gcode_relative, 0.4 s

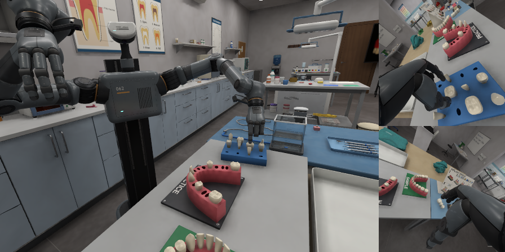R 547 -261 365, 0 0 -100, 100 0 0, 96, tips 17 -13 122, 29 106 123, 6 107 125, -18 107 121. L 560 370 91, 2 -2 -100, -77 64 -3, 26, tips 16 -17 123, 26 -75 125, 6 -44 75, -13 -40 66. Base. Camera 1055 -202 410, -83 45 -33, 49 87 -5

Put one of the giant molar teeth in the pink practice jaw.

T2 G91 G1 X-0.8 Y0.9 Z-16.7 A-0.5 B-0.2 C0.0 S25.8
